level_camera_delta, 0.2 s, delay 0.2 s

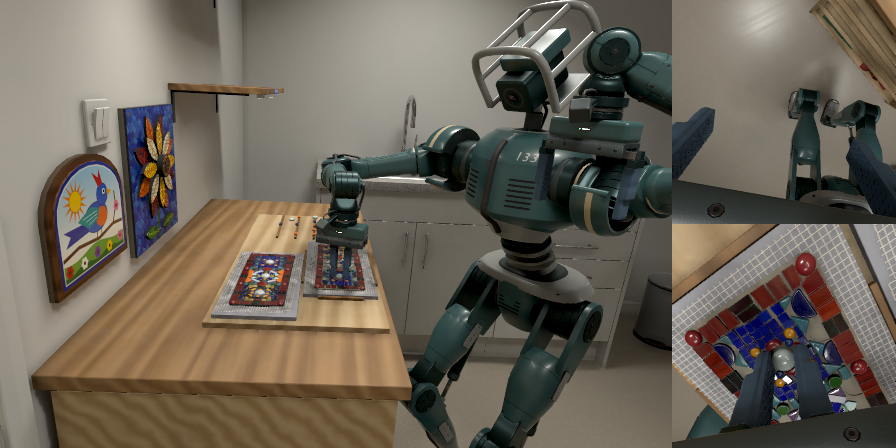R 31 410 957, 0 100 0, -95 0 32, 18. L 372 142 647, 0 100 0, -55 0 84, 110. Base. Camera 449, 2 29 96, 100 -5 0

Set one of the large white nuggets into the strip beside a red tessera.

R500500500500500500515 L500500500 B500500500
